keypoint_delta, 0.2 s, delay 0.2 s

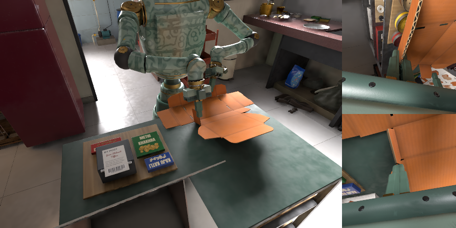R 114 509 653, 13 94 -30, 92 0 38, 0. L 215 550 931, -20 77 -60, 33 -53 -79, 3. Base. Camera 1412, -1 61 79, 100 2 0

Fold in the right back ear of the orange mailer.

R489497529494501499502501502 L500500500498502504501497497 B500500500
